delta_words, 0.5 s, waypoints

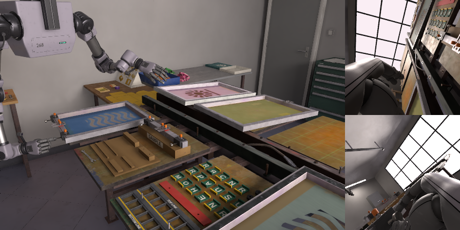R -646 656 1310, 84 0 55, 51 -33 -79, 5, tips 15 32 125, 22 61 126, 5 44 74, -11 40 66, -27 38 59. L -81 386 1521, 65 74 18, -52 26 82, 96, tips 15 12 123, 26 -105 124, 5 -106 125, -16 -106 122, -40 -102 103. Base. Camera 668, 0 36 93, 100 0 0

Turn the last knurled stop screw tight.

R down 1 away 1 tipaway 24 tipleft 15 close 5t503519493i499482493m500500496r500500496l500500497 L right 0 B500500500
